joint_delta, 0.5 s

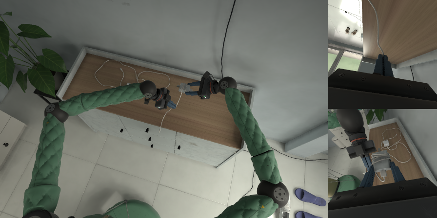R joints 89 47 -82 85 138 -64 116, 887 -160 988, -3 85 -53, 100 4 0, 44. L joints 79 29 -75 98 93 -62 -19, 811 -98 889, 8 -64 -76, 99 12 0, 2. Torso joints 506. Camera 321 -218 2011, 37 14 -92, 29 -96 -2

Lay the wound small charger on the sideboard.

R518464448466436489514490 L517495508510506486520501
